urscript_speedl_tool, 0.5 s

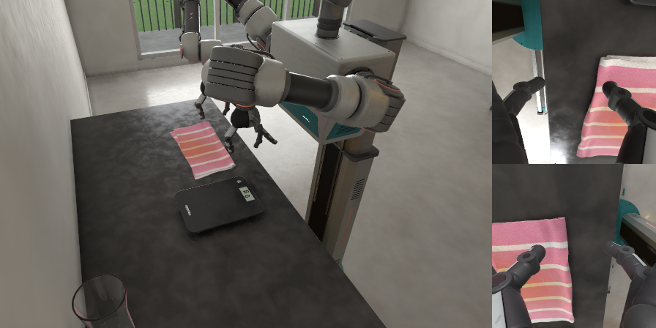R -104 644 1158, 0 100 0, 92 0 40, 70, tips 0 -45 145, 23 103 129, 0 43 147, -23 103 129. L 12 641 939, -1 100 1, -92 0 -40, 70, tips 0 45 145, 23 -100 132, 0 -43 147, -23 -98 133. Base. Camera 699, 2 60 80, 100 -3 0

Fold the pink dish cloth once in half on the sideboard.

speedl(in_tool([0.024, -0.182, -0.051, 0.11, 0.00, 0.00]), a=5) # right
rq_move(114) # right
set_thumb([0.000, 0.000, 0.000]) # right
set_index([0.000, 0.000, 0.000]) # right
set_middle([0.000, 0.000, 0.000]) # right
set_ring([0.000, 0.000, 0.000]) # right
speedl(in_tool([0.000, 0.023, -0.129, 0.00, 0.00, 0.00]), a=5) # left
rq_move(113) # left
set_thumb([0.000, 0.000, 0.000]) # left
set_index([0.000, 0.000, 0.000]) # left
set_middle([0.000, 0.000, 0.000]) # left
set_ring([0.000, 0.000, 0.002]) # left
set_base([0.000, 0.000, 0.000])
